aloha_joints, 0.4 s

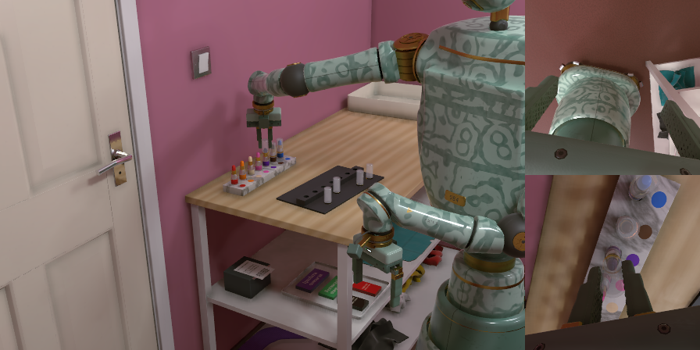R joints 79 43 112 63 -63 -81 39, 174 -770 102, -8 -11 -99, -83 56 0, 21. L joints 26 -5 -44 88 62 -135 97, 385 -5 17, 0 0 -100, 0 -100 0, 110. Torso joints 373. Base. Camera 1239 897 801, -49 -78 -38, -84 55 -4
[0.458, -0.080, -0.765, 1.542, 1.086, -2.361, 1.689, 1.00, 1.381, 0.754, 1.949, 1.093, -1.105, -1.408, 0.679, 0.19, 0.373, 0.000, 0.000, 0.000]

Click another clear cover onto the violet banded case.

[0.458, -0.080, -0.765, 1.542, 1.086, -2.361, 1.689, 1.00, 1.352, 0.755, 1.973, 1.074, -1.100, -1.391, 0.682, 0.00, 0.373, 0.000, 0.000, 0.000]
